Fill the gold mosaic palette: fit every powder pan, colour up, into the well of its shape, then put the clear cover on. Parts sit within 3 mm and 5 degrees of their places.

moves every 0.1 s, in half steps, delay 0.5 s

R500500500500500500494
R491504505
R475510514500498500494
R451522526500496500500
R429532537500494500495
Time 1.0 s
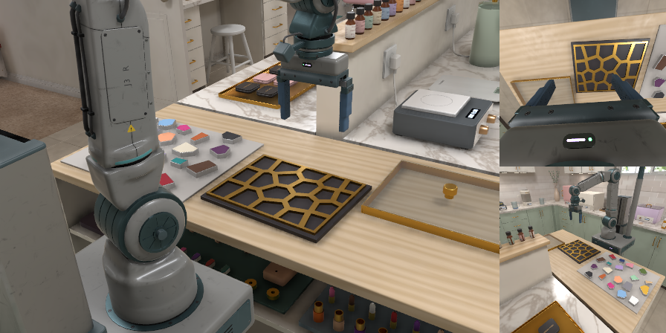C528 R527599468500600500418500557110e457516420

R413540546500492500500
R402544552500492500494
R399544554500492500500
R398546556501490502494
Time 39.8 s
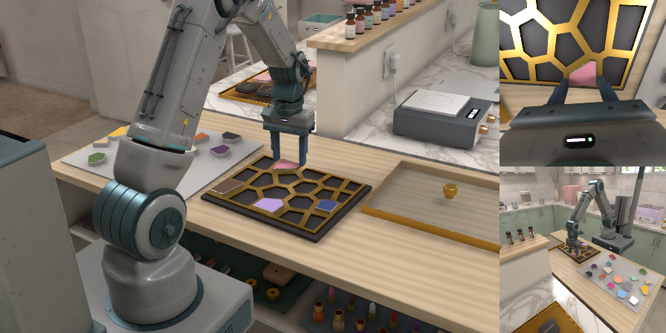C528 R518646522500600499412500547057e486533461

R395498555502498499500
R394500554
R392500555503500500500
R393500557
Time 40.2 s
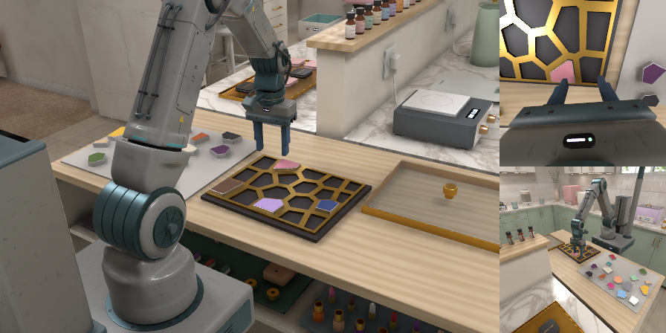C528 R504642530501600500412500547057e479532463

R393500557503498500500
R393500557
R394498554502498499500
R395500555
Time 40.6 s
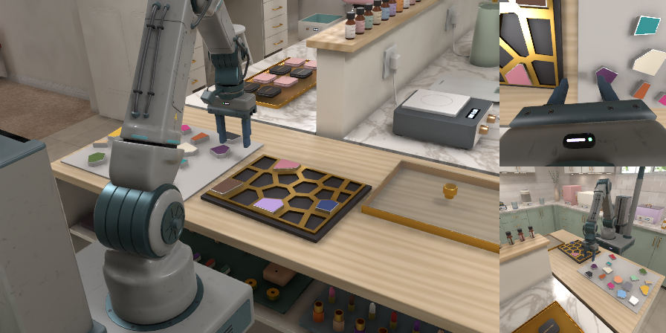C528 R483642541501600501411501546057e473533468

R395500555503498500503
R393500557
R392500555
R395500555502498499500
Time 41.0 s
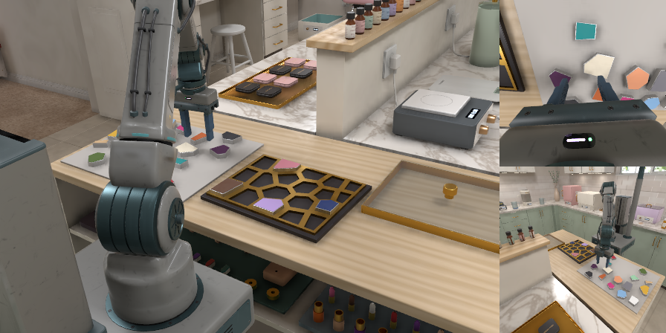C528 R460642554502600502411501545057e463537476

R398502556
R401506553503498500500
R411512547
R427516538503500500500
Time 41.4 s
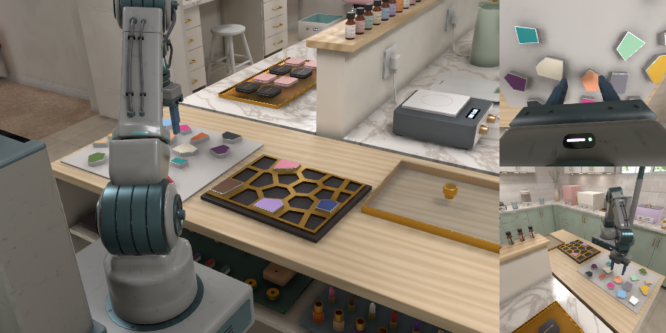C528 R436642567502600503410501545060e453544485

R450516527
R467514517
R484508509
R495504504
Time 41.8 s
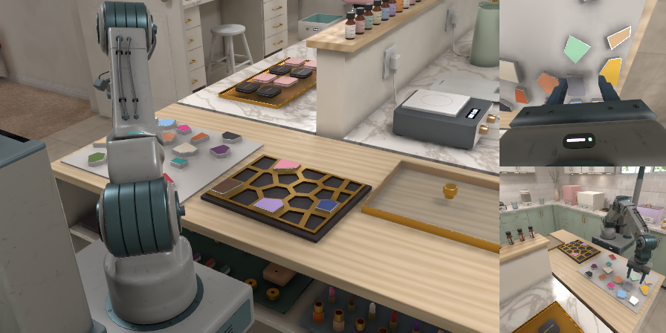C528 R412644580503600504410501543060e437561497

hold
R500500500
hold
hold
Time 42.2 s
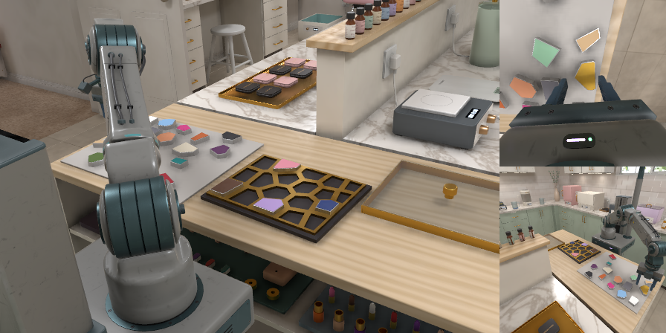C528 R404647584503600505410501543060e432568500

hold
R499508498
R499516498500498500500
R499518498
R500516500
R500510500
R500506500500500500460
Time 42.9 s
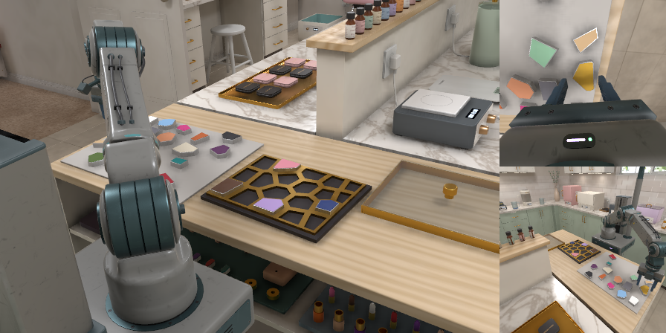C528 R403647585503600505410501543060e432569501

R500502500500500500460
R500500500500500500460
R500500500500500500490
R500496500500500500490
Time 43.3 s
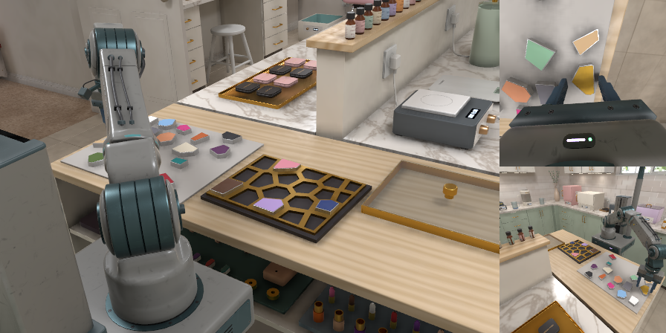C528 R403650584503600505409501542060e431570501

R502484499500500500490
R503470497
R514466488
R529470475
R552476459500502500500e542432469
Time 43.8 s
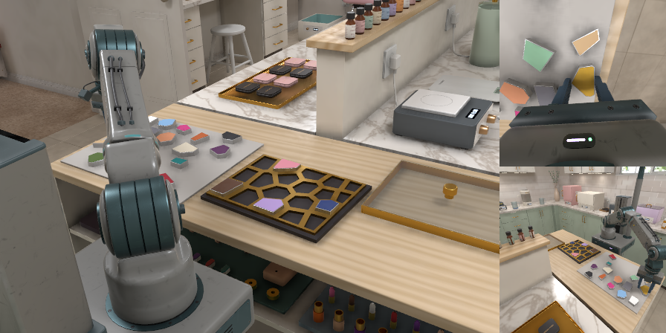C528 R403651584503600505409501542045e431571501

R571484445500504500500
R585492436500504500500
R591496431500504500500
R592498426500504500500
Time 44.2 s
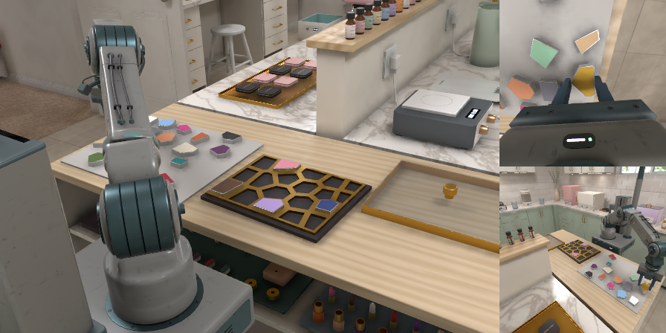C528 R404646583504600505409501542045e432567500

R592498426497504500500
R592500429497504500500
R593500431500504500500
R594500428500504500500
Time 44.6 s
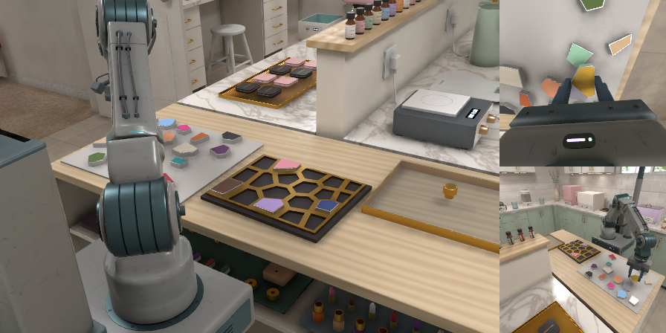C528 R419643572504600506410501544045e442551491

R594498428499504498500
R592500429499504498500
R592500429499504498500
R594500428500504500500
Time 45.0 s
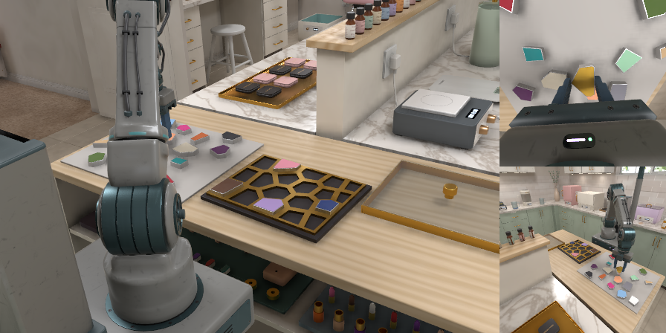C528 R439643556503600505412500547045e452538479

R594500428498506501500
R594500428
R593500431499504498500
R589502432499504498500
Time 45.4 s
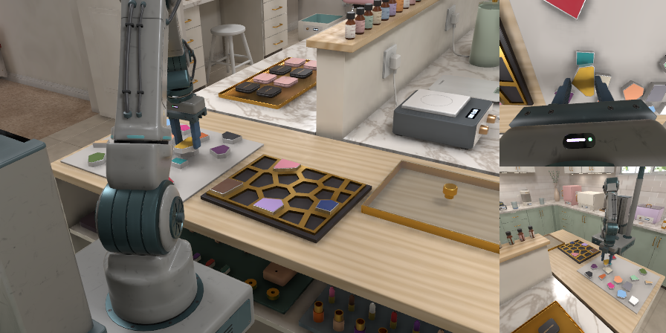C528 R459643540504600505413500550045e460530467

R585504436500504500500
R572506446500504500500
R557508456
R538506470499502498500
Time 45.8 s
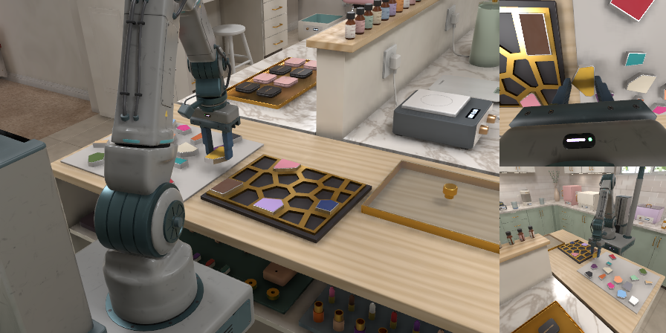C528 R480643524503600505415500553045e466525456

R521506482
R510502494
hold
R500500500
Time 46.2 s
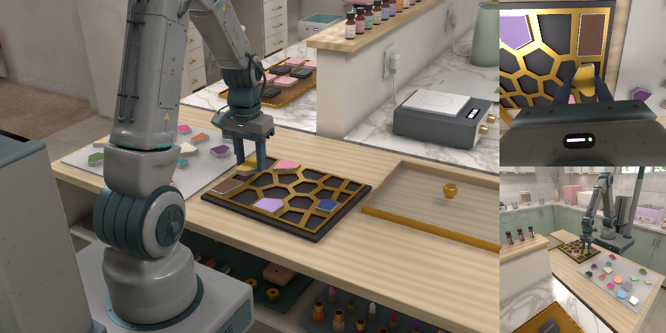C528 R498644510503600505417500555045e471523449

hold
hold
hold
R500506500
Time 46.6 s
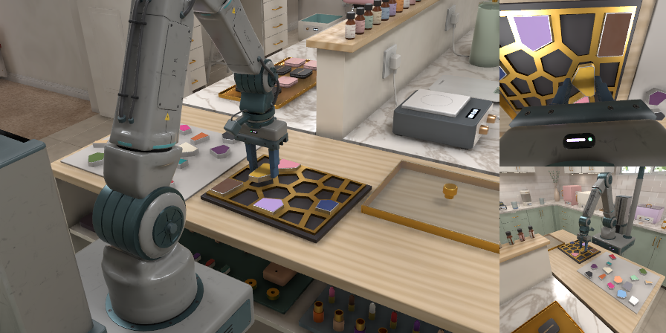C528 R503645506504600504417501556045e473523448

R500514500
R500516500
R500514500
R500512500
R500510500
R500506500
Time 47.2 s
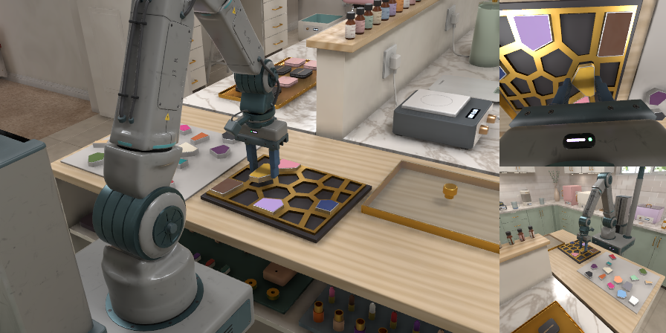C528 R503645506504600504417501556045e473523448

hold
hold
R500502500500500500510
R500502500500500500504
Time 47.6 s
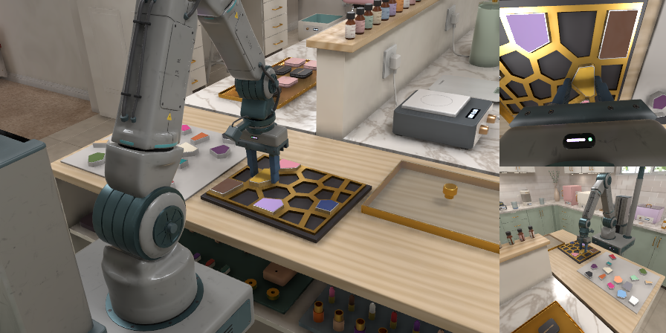C528 R503649506504600504417501556045e474524451

hold
hold
R500490500
R500476500
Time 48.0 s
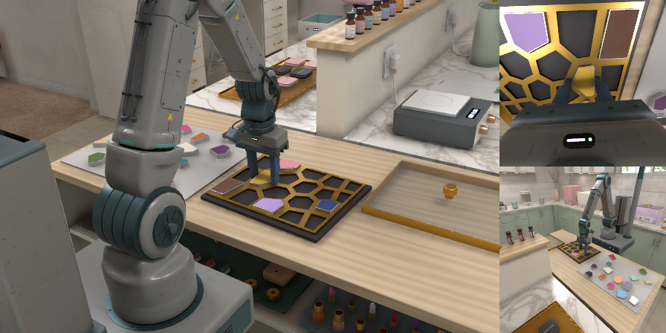C528 R503649506504600505417501556045e474524451

R493470504
R479474513
R457482526498502501500
R433488539
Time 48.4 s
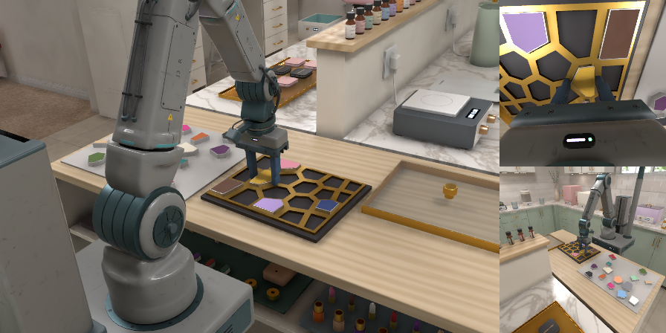C528 R503649506504600504417501556049e475525451

R417492547497502503500
R406496554497504503500
R403498556497504503500
R402500557497504503500
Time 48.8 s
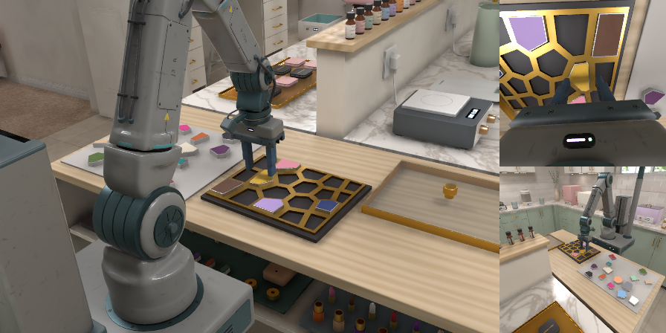C528 R500644508504600505417500556049e472523448

R403502556497504503500
R406506554
R417510547498502501503
R433514539500502503500
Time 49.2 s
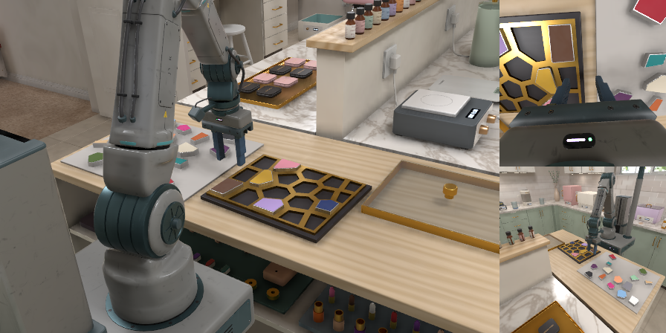C528 R482642519502600502419501558049e467524453

R452516530500502503500
R470514517
R484510509
hold
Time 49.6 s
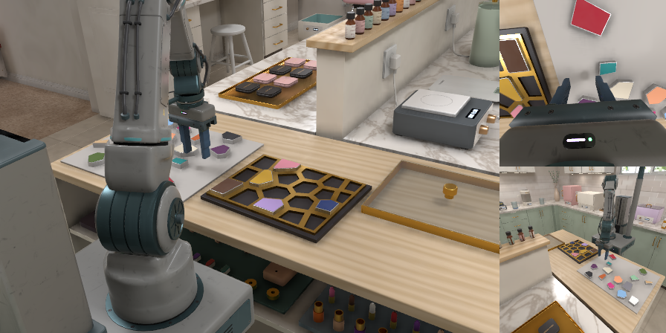C528 R461643531502600500420501560049e461527462

hold
hold
hold
R502508499
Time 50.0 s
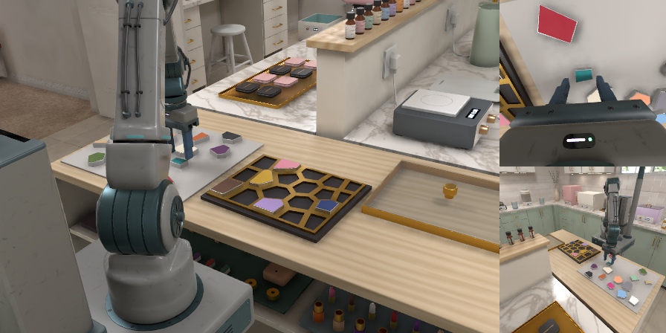C528 R451647537501600499421501561052e458531470

R502516499
R500520500500502500500
R500516500
R500510500
R500506500500500500460
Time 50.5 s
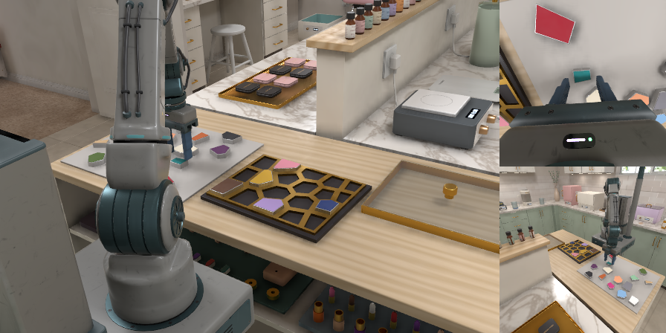C528 R451647537500600500421501561052e458532470

R500502500500500500460
R500500500500500500460
R500500500500500500490
R500498500500500500490
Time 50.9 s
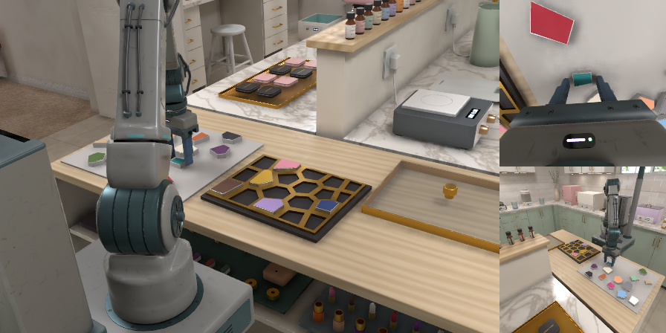C528 R451651537500600499421501562052e458533472

R500484500500500500490
R504470499500498500500
R518466493500492500500
R537472484500484500500
R566480473500470500500
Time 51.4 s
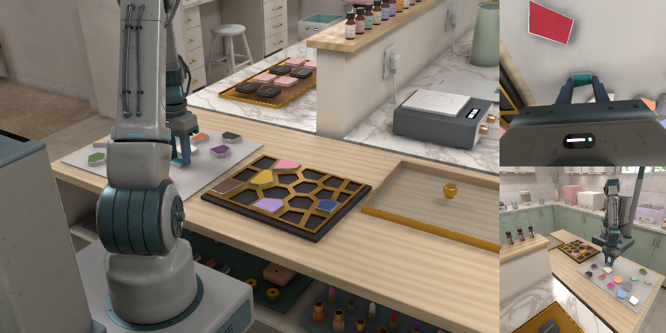C528 R451651537501600499421501562036e458533472

R589488463500460500500
R604492459498454501500
R611496455498450501500
R614498452500446500500
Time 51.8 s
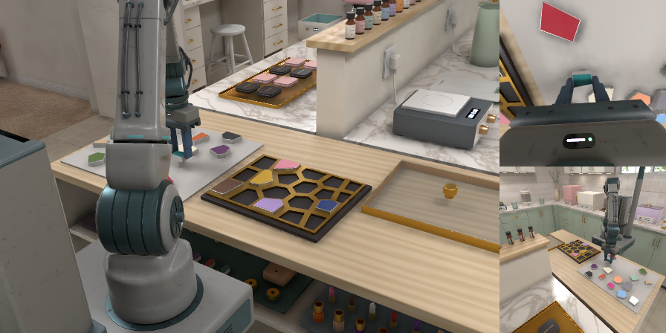C528 R454645536500600500419501558036e458531469

R616500451500446497500
R616500454500448497500
R616500454500448500500
R616500454500446500500e555506469
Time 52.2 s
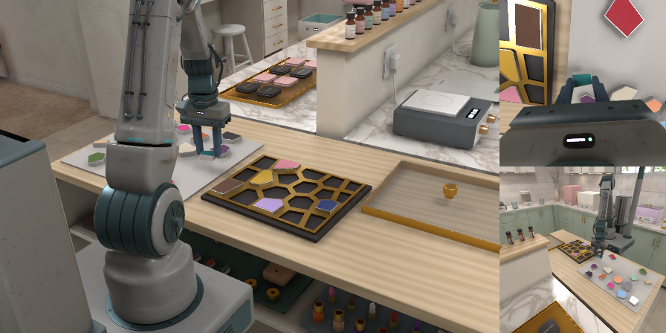C528 R474643528500600499405500531036e466528461

R616500454499446498500
R614500452499448498500
R613500454500448500500
R611502455500448500500
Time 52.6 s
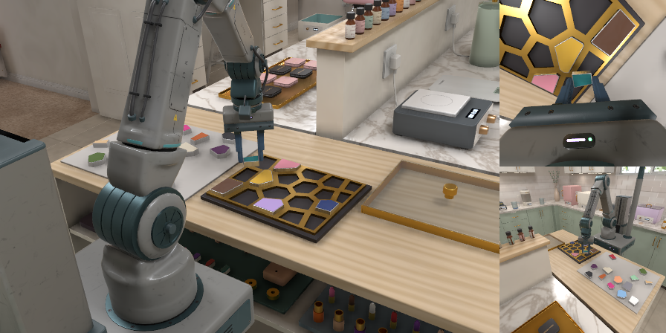C528 R502643515500600500401500486036e479526453

R606504457502452499500
R588506464502460499500
R568506471499468498500
R545508482499478498500
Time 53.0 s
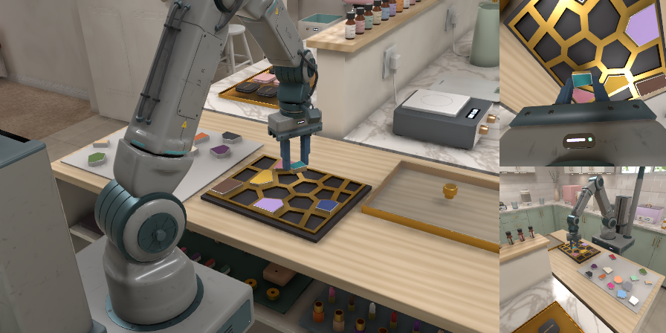C528 R527643505499600499415499448036e491529446

R526506491500488500500
R512504495500494500500
R503500497
hold
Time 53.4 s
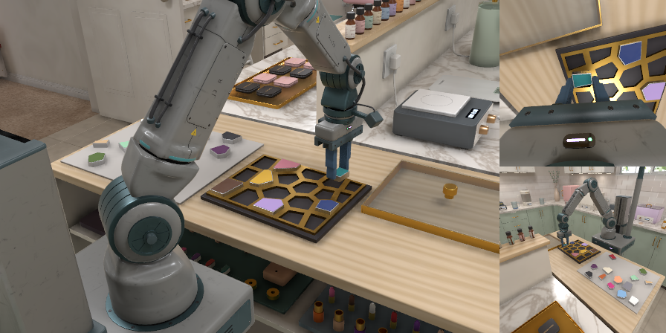C528 R545644497499600500433499426036e500532443

hold
hold
R498510501
R498518501
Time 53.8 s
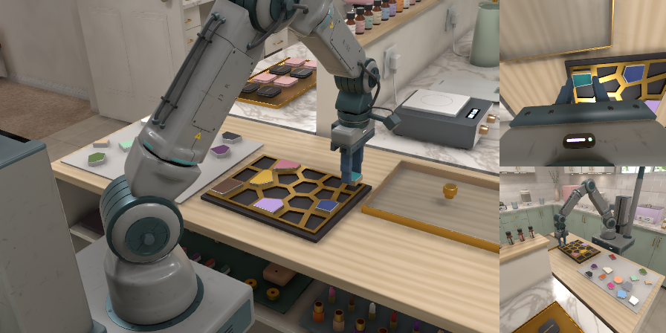C528 R550645495499600499440499420036e504534441

R500518500
R500514500
R500512500
R500510500
R500506500
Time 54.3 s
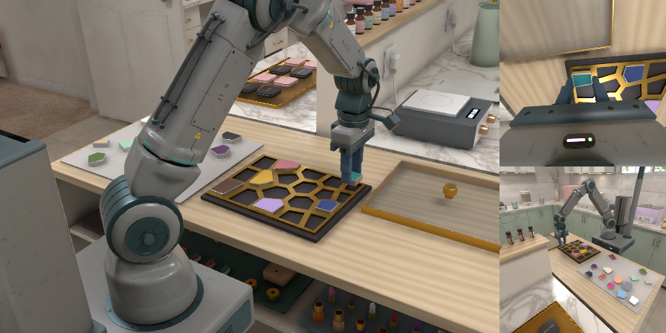C528 R550646495500600499439499420036e504534441

hold
hold
R502500499500500500510
R502500499500500500504
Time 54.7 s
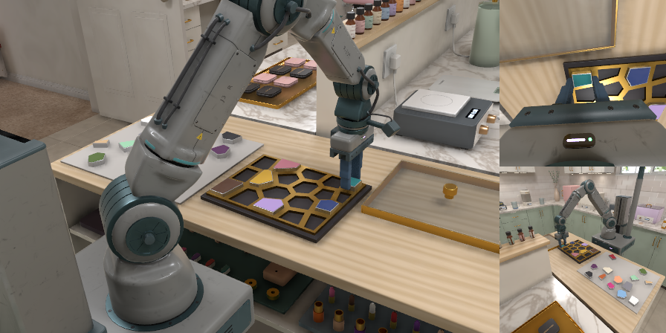C528 R550649496500600499439499420036e506536442

hold
hold
R500492500
R500478500
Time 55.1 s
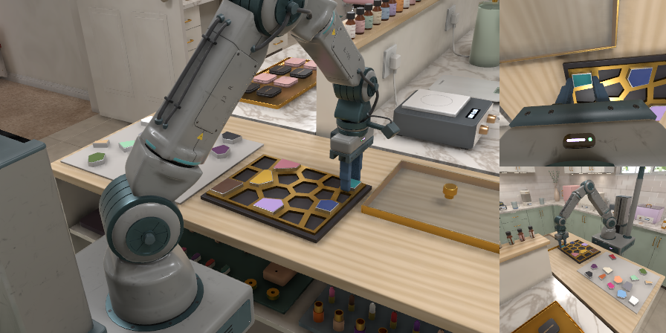C528 R550650496500600499439499420036e506536443

R491468505
R475472516
R452480533500500500505
R428486548
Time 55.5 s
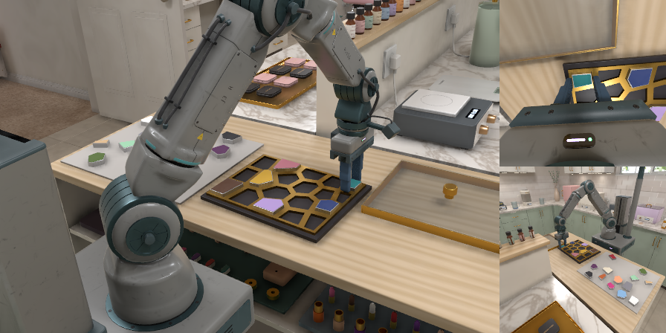C528 R550650495500600499439499420040e506536443

R410492561500498500500
R398496568
R395498571500498500504
R393500572
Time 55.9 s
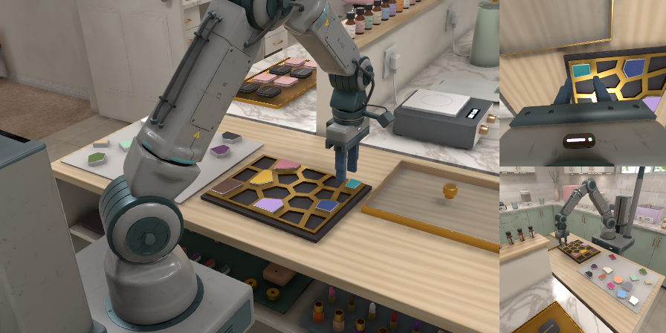C528 R547644498500600499439499421040e503534442

R392500571
R395500571
R395500571500500500505
R395500571
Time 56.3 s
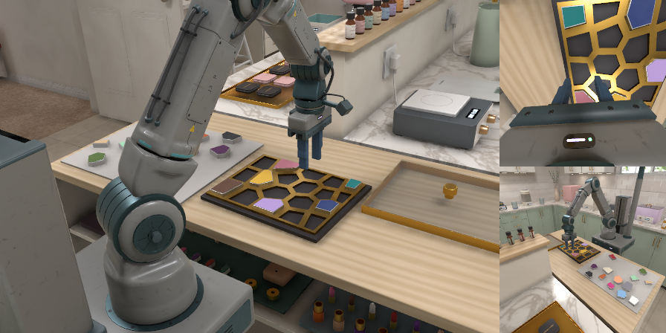C528 R527642512500600499440499420049e495531448

R395500571501498502500
R395500571
R395500571500498500504
R393498572
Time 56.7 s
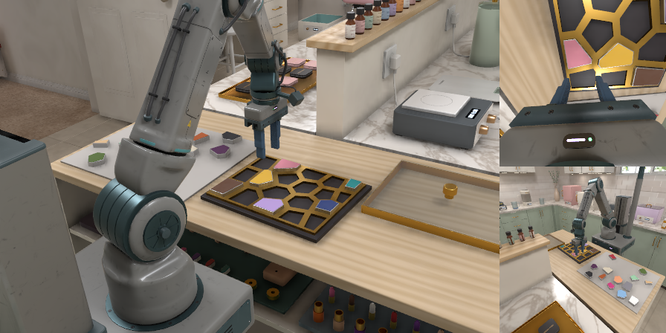C528 R503642528500600499440500420054e488532457

R394498572
R395500571
R395500571501498502505
R395500571
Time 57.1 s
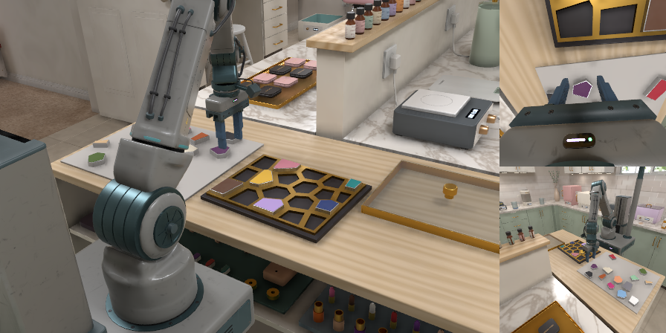C528 R480642544500600499441500419058e481535468

R398502568
R401506566500500500500
R412512560500500500504
R427516549
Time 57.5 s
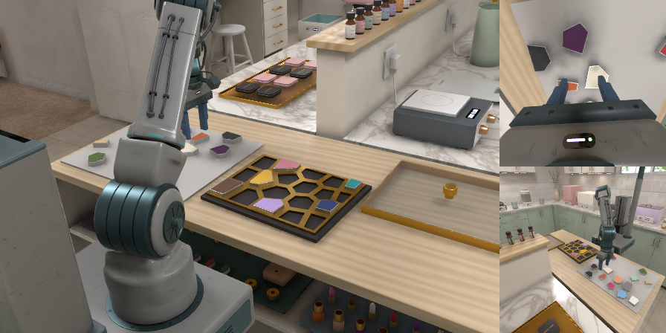C528 R457642560501600499442500419063e472543481

R449516536
R468514522
R483510511
hold
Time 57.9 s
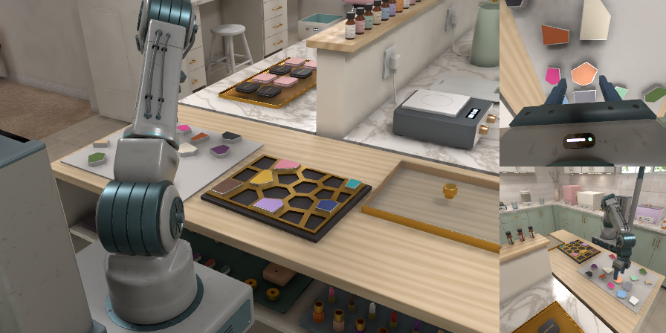C528 R435643575501600499442499418067e460555494

hold
hold
R500500500
R500502500
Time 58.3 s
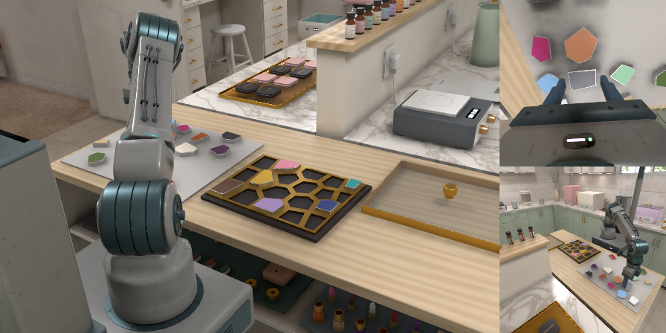C528 R425647582501600499442499418067e451566502

R500508500500498500500
R500516500500496500500
R500520500
R500518500
R500510500
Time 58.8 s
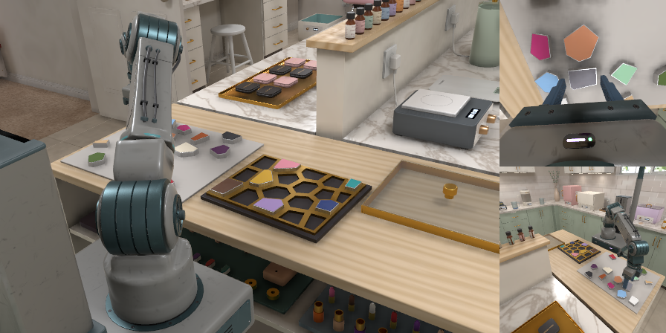C528 R425647582501600499442500418067e451566502

R500506500500500500460
R502502499500500500460
R502500499500500500460
R500500500500500500490
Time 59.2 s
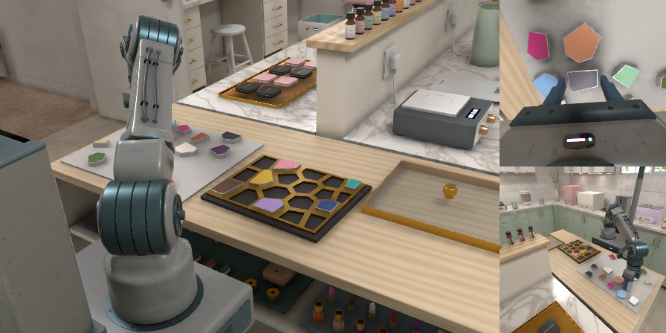C528 R424650582501600499444500417067e451567502

R500498500500500500490
R500484500500500500490
R502470499500502500500
R509464492500510500500
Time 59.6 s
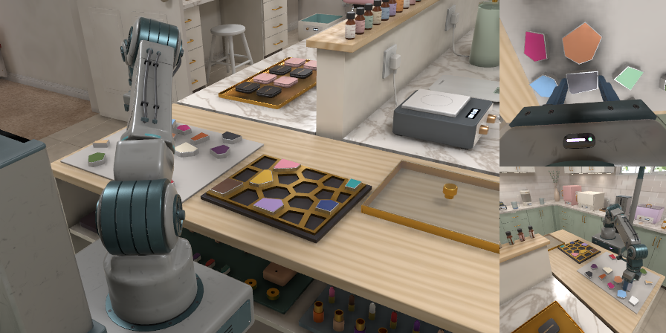C528 R424652582501600499444500417058e451568503

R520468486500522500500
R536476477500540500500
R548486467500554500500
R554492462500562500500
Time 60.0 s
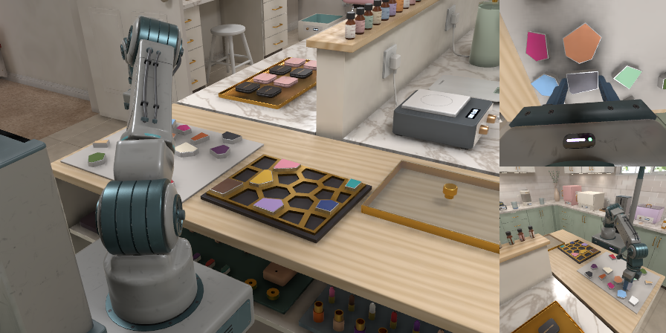C528 R425649582501600499444500417058e451567502

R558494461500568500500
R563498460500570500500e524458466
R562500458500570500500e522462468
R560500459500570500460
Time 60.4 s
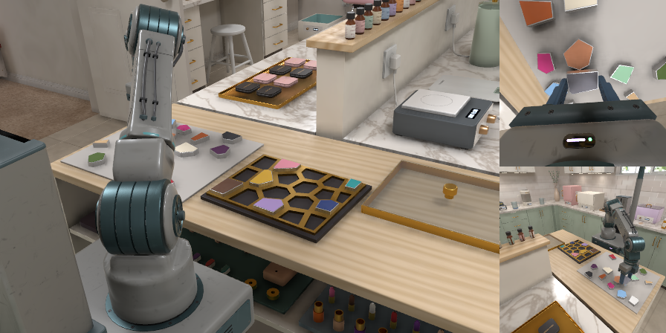C528 R430644579501600499426500432058e453561499

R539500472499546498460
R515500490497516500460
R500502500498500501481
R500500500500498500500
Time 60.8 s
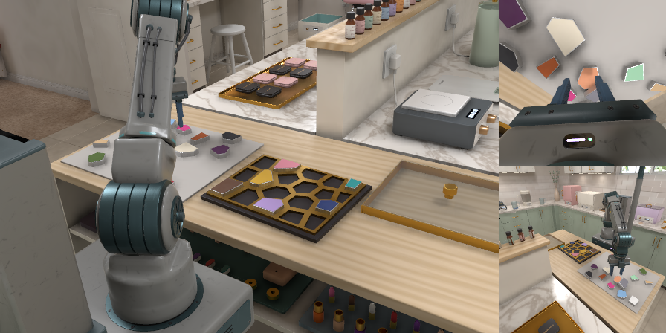C528 R443643570500600500402500478048e458550491

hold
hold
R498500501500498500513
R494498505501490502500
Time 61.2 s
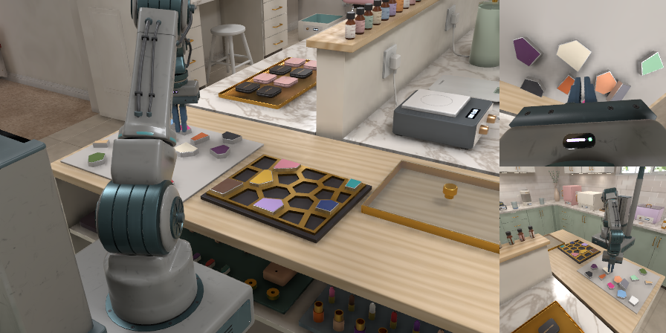C528 R450643565500600499400501505000e460546486

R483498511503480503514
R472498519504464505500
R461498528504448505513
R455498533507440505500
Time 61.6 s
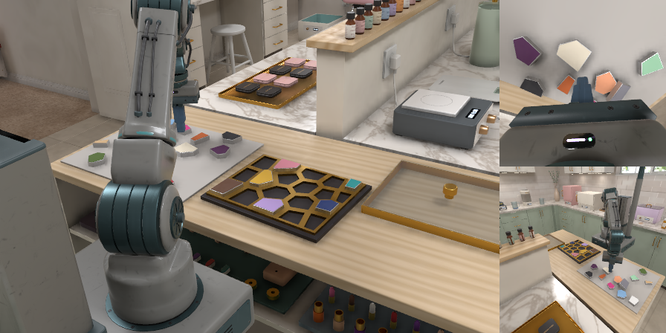C528 R450643565501600499400501505000e460546486

R450500534510436505514
R450498534510436505500
R452498533510440505513
R461500528508450503500
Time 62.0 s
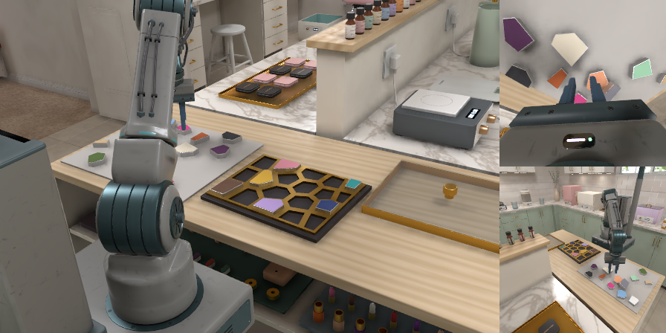C528 R445642568498600501401498483039e461547488

R470500520508462501500
R479500515507474502500
R487500509504484502500
hold
